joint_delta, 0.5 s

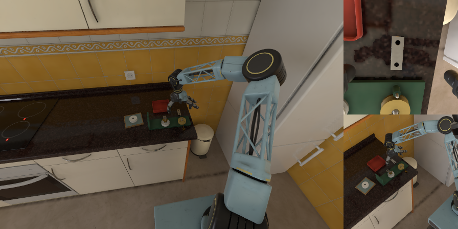R joints 35 54 58 95 120 -63 -47, 789 -2 58, 7 -12 -99, 0 -99 12, 135, tips 0 -80 176, 30 125 157, 0 78 178, -30 125 157. Torso joints 508. Camera 21 190 763, 71 -12 -70, -17 -99 0

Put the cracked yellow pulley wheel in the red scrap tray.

R610402542687405700579469t500513500i500500500m500480500r500500500
